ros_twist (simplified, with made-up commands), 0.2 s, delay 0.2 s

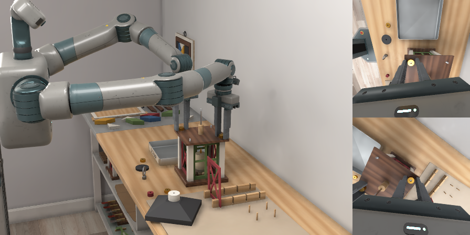R 769 -78 196, 0 0 -100, 45 -89 0, 32. L 642 50 197, 0 0 -100, 99 16 0, 32. Base. Camera 89 -1940 918, 25 92 -31, 97 -26 -1

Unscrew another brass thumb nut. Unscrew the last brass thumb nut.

right_twist: {linear: {x: -0.002, y: 0.004, z: -0.004}, angular: {x: -0.01, y: 0.00, z: -2.10}}
right_gripper: {position: 0.032}
left_twist: {linear: {x: 0.004, y: 0.001, z: 0.000}, angular: {x: 0.03, y: -0.01, z: -2.07}}
left_gripper: {position: 0.032}
cmd_vel: {linear: {x: 0.000, y: 0.000}, angular: {z: 0.00}}
